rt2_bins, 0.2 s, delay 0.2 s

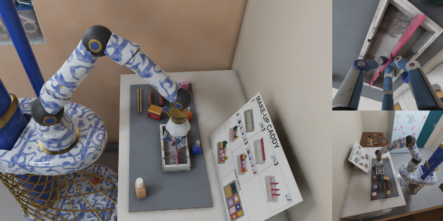R 522 70 49, -2 -3 -100, 97 24 -2, 0, tips 0 -10 146, 6 5 144, -5 4 145. Base. Camera 592 -624 1049, -11 65 -76, 98 18 2

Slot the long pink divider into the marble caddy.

0 128 128 128 128 128 128 248 128 126 128 130 129 128 127 128 128 128 128 128
